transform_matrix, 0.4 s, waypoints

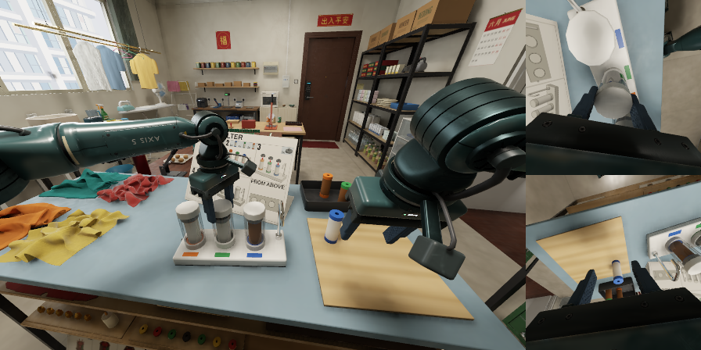R 323 -207 204, 34 -7 -94, 20 98 0, 63. L 484 66 145, 0 0 -100, -80 60 0, 55. Base. Head -5 28. Camera 121 -8 432, 88 -8 -46, -9 -100 0
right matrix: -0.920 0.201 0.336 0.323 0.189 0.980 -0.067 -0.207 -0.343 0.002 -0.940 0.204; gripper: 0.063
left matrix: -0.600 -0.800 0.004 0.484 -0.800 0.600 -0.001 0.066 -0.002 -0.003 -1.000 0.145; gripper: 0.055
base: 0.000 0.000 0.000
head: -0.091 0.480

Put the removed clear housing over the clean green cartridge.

right matrix: -0.920 0.201 0.336 0.323 0.189 0.980 -0.067 -0.207 -0.343 0.002 -0.939 0.204
left matrix: -0.996 -0.093 0.000 0.484 -0.093 0.996 -0.012 0.066 0.002 -0.012 -1.000 0.145; gripper: 0.045
